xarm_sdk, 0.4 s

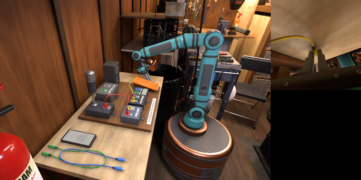R 445 195 23, -55 1 -84, -1 -100 0, 11. Camera -136 1185 596, 51 -70 -51, -80 -60 2
arm.set_servo_cartesian([445.2, 194.8, 22.7, 180.0, 33.2, -0.7])
arm.set_gripper_position(85)

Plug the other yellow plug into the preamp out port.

arm.set_servo_cartesian([448.1, 196.5, 28.8, 179.9, 32.7, -0.6])
arm.set_gripper_position(4)
